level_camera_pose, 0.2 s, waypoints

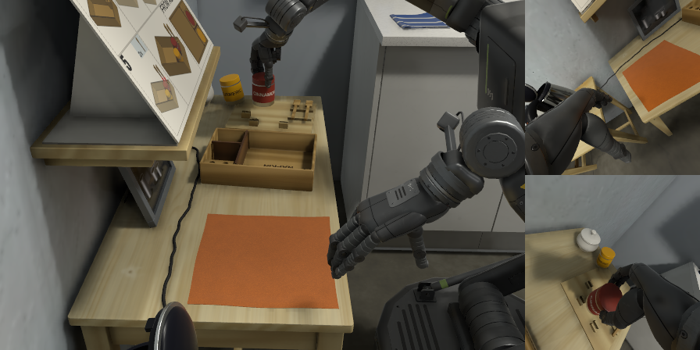R 1 502 1266, 0 100 0, -35 0 94, 51, tips 15 13 124, 24 78 125, 6 79 125, -11 43 56, -22 42 51. L 160 483 547, 0 100 0, 100 0 -4, 96, tips 15 12 123, 21 -106 124, 4 -106 125, -13 -107 122, -28 -104 102. Base. Camera 641, 0 53 85, 100 0 0
R500626566500600500465500594051t500500500i500500500m500500500r500500500l500500500 L540621387500600500600500496096t500500500i500500500m500500500r500500500l500500500 B500500500

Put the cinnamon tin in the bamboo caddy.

R499625559500600500449500586036t501515498i499492499m500492498
